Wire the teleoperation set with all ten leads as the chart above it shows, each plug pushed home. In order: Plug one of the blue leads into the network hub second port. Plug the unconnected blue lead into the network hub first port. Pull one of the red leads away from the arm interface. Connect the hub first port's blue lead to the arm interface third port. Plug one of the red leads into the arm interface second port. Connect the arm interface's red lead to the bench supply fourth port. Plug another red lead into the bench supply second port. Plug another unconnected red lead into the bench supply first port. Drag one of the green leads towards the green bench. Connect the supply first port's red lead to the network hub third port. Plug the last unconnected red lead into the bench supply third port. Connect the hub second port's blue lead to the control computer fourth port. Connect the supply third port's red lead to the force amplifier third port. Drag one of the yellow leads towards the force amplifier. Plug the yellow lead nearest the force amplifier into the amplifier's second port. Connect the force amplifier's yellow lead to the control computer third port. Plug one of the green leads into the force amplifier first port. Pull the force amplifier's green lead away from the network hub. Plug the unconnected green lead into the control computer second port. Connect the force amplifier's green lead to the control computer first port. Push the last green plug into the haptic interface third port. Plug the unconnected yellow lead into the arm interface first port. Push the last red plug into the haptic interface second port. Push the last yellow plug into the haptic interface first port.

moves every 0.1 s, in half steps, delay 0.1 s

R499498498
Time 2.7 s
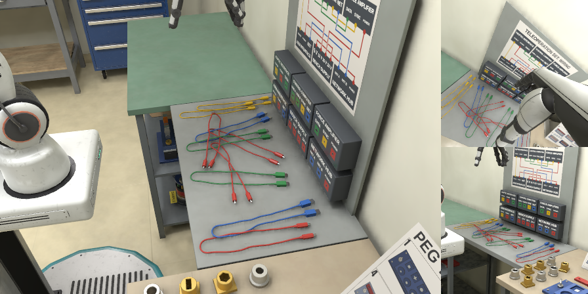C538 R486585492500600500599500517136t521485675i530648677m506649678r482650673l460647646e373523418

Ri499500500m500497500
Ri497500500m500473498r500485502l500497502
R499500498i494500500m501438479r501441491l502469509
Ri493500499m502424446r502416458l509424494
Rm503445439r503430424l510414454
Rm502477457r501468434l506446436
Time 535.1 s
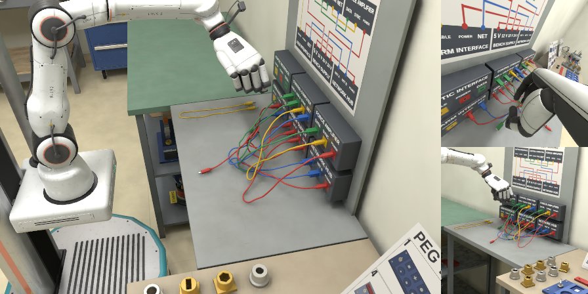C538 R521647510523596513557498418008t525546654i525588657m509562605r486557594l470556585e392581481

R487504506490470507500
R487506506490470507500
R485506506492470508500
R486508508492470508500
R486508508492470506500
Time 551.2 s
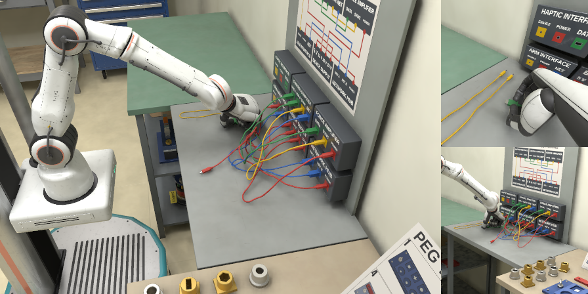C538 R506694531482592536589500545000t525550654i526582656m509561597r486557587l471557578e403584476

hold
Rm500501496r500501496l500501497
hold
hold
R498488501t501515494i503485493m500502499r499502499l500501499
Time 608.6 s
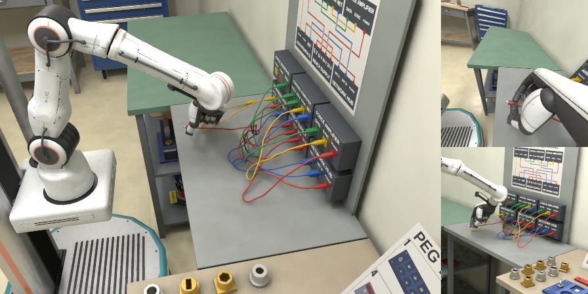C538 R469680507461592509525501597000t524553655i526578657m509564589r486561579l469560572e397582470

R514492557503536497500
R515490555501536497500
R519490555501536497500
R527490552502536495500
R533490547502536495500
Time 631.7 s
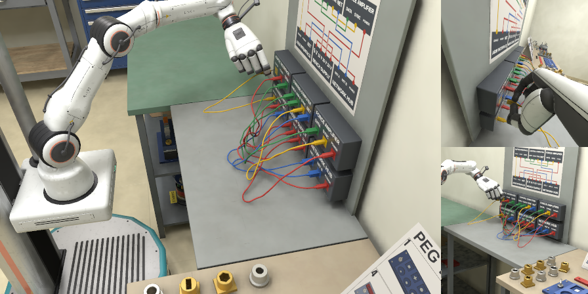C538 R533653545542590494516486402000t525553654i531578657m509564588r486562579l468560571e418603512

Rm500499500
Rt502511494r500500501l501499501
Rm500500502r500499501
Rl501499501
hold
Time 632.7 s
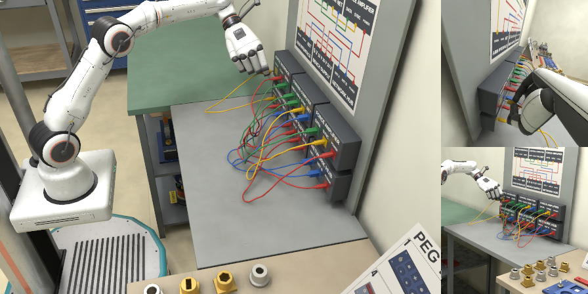C538 R533653545543590494515486402000t524553654i526579657m509565589r485561579l468559571e418603512

hold
hold
hold
hold
R499498498
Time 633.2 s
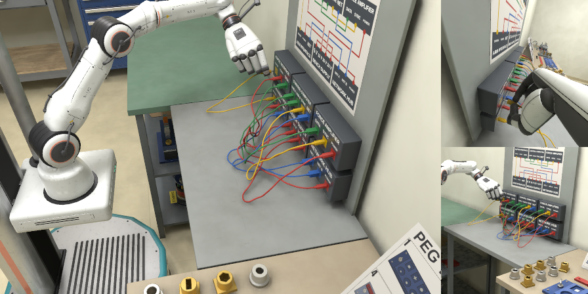C538 R533653545543590494515486402000t524553654i526579657m509565589r485561579l468559571e418603512

R502498499
R506500499
R506500499
R506498498
R504496498
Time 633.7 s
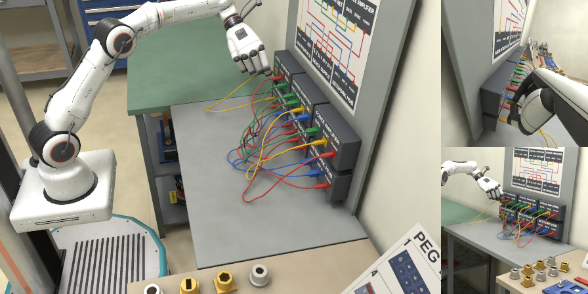C538 R534653545542590494515486402000t524553654i526579657m509565589r485561579l468559571e419604512

R504496498
R504498498
Rt503513493i502488494l501500501
Rt504516491i503486492
Rt504518490i503484490
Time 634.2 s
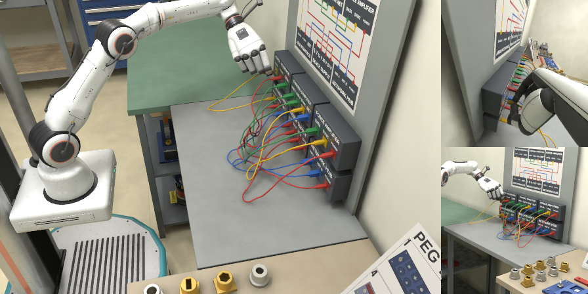C538 R535653545543590494515487402000t524553654i526579657m509565589r485561579l468559572e420605513

Rt504520489i504482489
R501496497t504521488i504481488
R501496497501502502500t505523486i505479486
R504496498501504502500t505524486i505478486
R509496501499506503500
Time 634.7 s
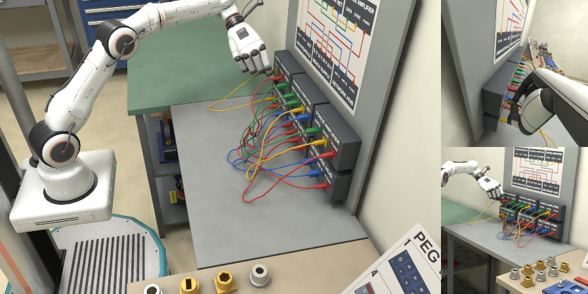C538 R535653545542591494515487402000t524554654i526579657m509565589r485561579l469559572e420606513

R513496501499506503500
R515498500501504502500
R517496499500502500500
R517498499
R517500499t505522487i505477485
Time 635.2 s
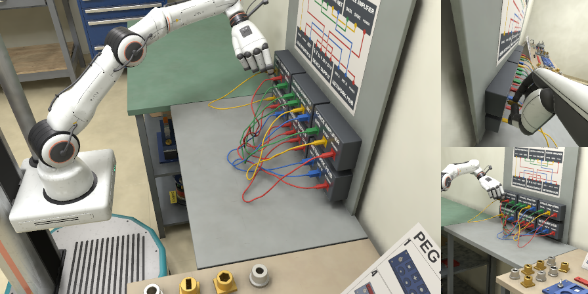C538 R537652546540591492511487401000t522554654i526579657m509565589r485561579l469559572e425613516

R513498499
hold
hold
Rt506520489i505479487
Rt503509496i502490495
Rt500499500i500499500l500500501
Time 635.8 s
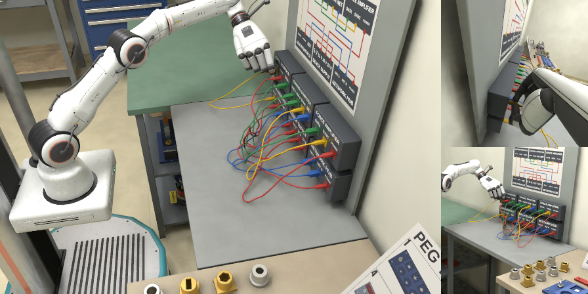C538 R538652546540591492511487401000t521554654i526579657m509565589r485561579l469559572e426615517

Ri500501500l500500501
R504502498t501498500i500502500l501500500
Rt501498500i500503500l501500500
Rt500496500i499504500
R497498497t502494500i499506499m500498507r500498506l501497504
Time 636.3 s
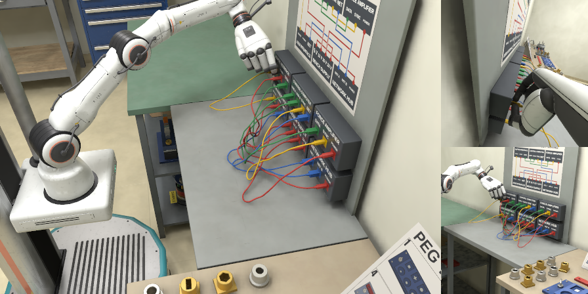C538 R540653546540591492511487402000t521552654i526582657m509565589r485561579l468559572e427616518

Rt502496500i499504499m500497510r500498505l501498504
Rt503499501i500501500m500497511r500497510l501498508
Rm500500508r500499506l501499505
Ri500499500m500501506r500500505
R497498497m500500503r500500503l501500502
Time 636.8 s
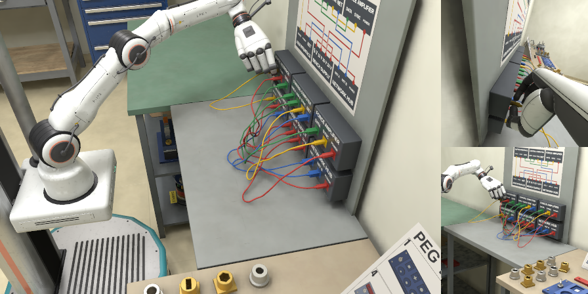C538 R539653546540591492511487402004t524548655i525586657m509561602r486558589l469556580e427615517

Rm499500503r500499504l501500502
R495496498r500500503l501500502
R492494497r500499502l500500502
R487492495l500500502
R477488492
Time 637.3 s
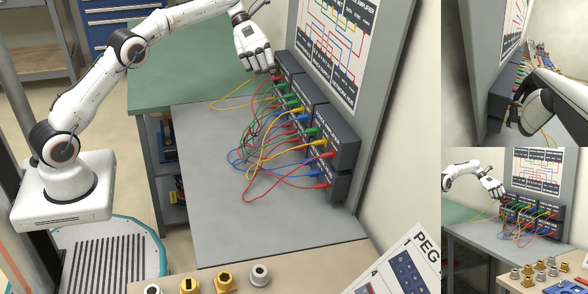C538 R538652546540591492511487402004t524548655i525586657m509561605r486557593l469556583e426614517

R466480493
R461476491
R460478489
R470486491
hold
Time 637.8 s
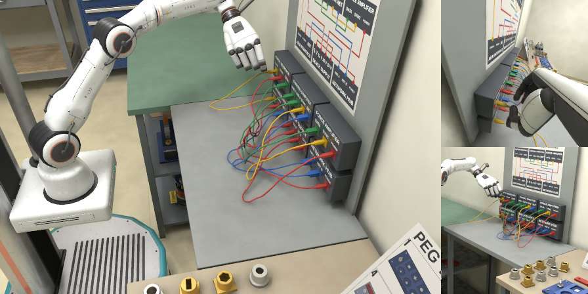C538 R529647544541591492511487402004t524548655i525586657m509561605r486557594l469556584e419604513

hold
hold
R480472493t500498500i500501500
R460446487t500493500i500506500
R446436471t500487501i499511499
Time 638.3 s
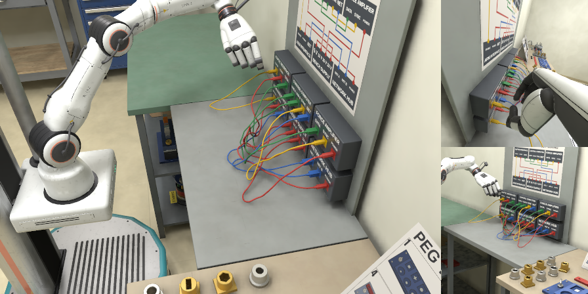C538 R526644544540591492511486402006t524547655i525587657m509562605r486557594l469556584e417602512

R443450453503500501500t500487500i499512500
R445466432505498502500i498508500
R448480420506498504500
R450488415506498504500
R448488416505498502500
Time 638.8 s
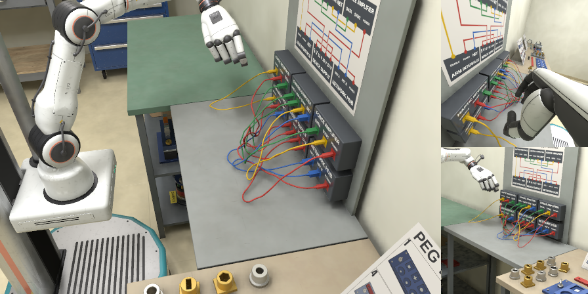C538 R512634528540592497513491401026t524533655i523600657m508562605r486557594l469556584e401587497

R448486416505498502500
R448486416503498503500
R450486415503498503500
R450488415505498502500t499500500
R448488416505498502500
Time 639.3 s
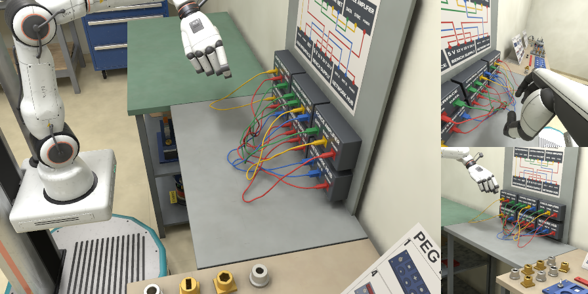C538 R499631505539592503517496402027t524533655i523600657m508562605r486557594l469556584e380578478

R449488417503498501500
R454488424503498501500
R461490434503498503500
R479492461
R494496487
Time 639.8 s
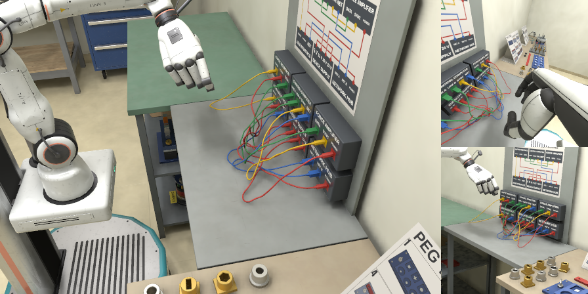C538 R487628485538592510520502402027t523533655i523600657m508562605r486557594l469556584e360578466

R500500500
hold
hold
hold
R502500499
hold
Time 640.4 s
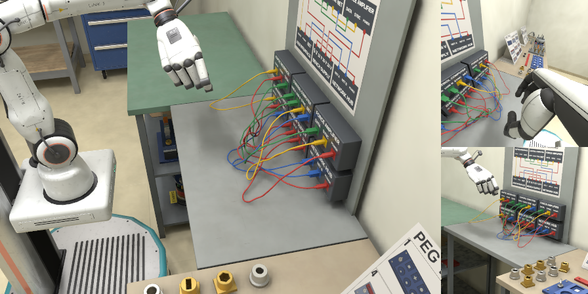C538 R486628485538592508520501402027t523533655i523600657m508562605r486557594l469556584e359579465

hold
hold
hold
hold
hold
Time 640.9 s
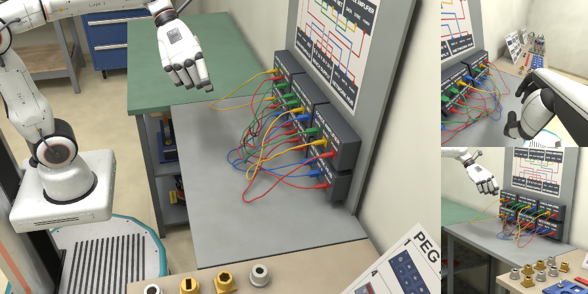C538 R487629485538592508520501402027t523533655i523600657m508562605r486557594l469556584e359578466

hold
hold
hold
hold
hold
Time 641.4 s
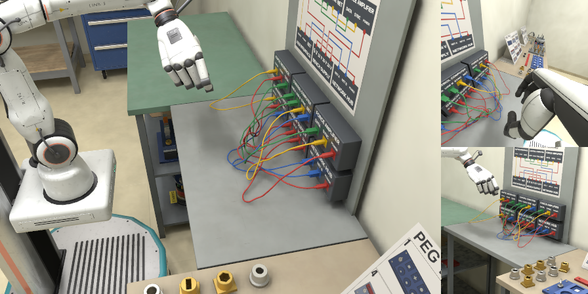C538 R487628485538592508520501402027t523533655i523600657m508562605r486557594l469556584e359578466

done
